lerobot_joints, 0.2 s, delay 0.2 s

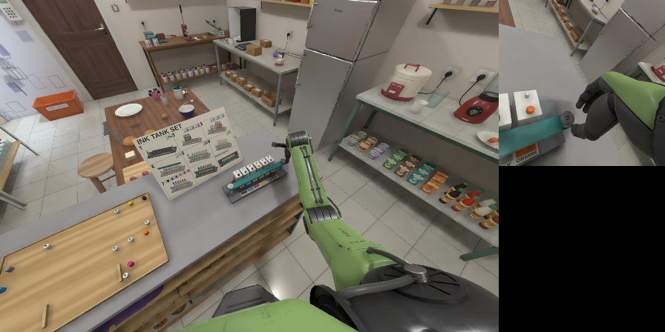R joints 33 16 78 -77 22, 646 -322 96, 0 0 -100, 89 -45 0, 29, tips 15 25 124, 23 69 125, 6 68 125, -10 40 66. Torso joints 790. Base. Camera 125 -18 683, 65 -14 -75, -21 -98 0
{"j1.pos": 33.2, "j2.pos": 15.8, "j3.pos": 77.5, "j4.pos": -76.9, "j5.pos": 22.2, "grip.pos": 30, "thumb_x.pos": 15.0, "thumb_y.pos": 24.6, "thumb_z.pos": 124.2, "index_x.pos": 23.5, "index_y.pos": 68.8, "index_z.pos": 125.5, "middle_x.pos": 6.3, "middle_y.pos": 68.4, "middle_z.pos": 125.1, "ring_x.pos": -9.8, "ring_y.pos": 40.2, "ring_z.pos": 65.6, "t1.pos": 790.1, "forward.pos": 0.0, "left.pos": 0.0, "turn_left.pos": 0.0}

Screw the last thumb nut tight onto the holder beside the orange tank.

{"j1.pos": 35.6, "j2.pos": 12.4, "j3.pos": 74.1, "j4.pos": -74.6, "j5.pos": 17.5, "grip.pos": 30, "thumb_x.pos": 16.7, "thumb_y.pos": 25.6, "thumb_z.pos": 124.0, "index_x.pos": 23.3, "index_y.pos": 69.2, "index_z.pos": 125.5, "middle_x.pos": 6.2, "middle_y.pos": 68.2, "middle_z.pos": 125.1, "ring_x.pos": -9.8, "ring_y.pos": 40.2, "ring_z.pos": 65.6, "t1.pos": 790.0, "forward.pos": -0.1, "left.pos": 0.0, "turn_left.pos": -0.1}
